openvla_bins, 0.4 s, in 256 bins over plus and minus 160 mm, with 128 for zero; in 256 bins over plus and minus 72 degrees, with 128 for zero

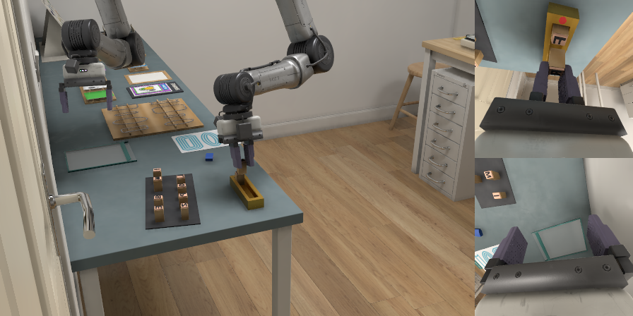R -367 -126 1381, 6 99 12, -98 8 -17, 94. L 14 9 1329, 12 98 14, 95 -16 27, 19. Base. Camera 650, -2 -91 -42

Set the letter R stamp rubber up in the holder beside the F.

128 128 128 128 128 128 255 128 139 132 128 128 128 35 128 128 128
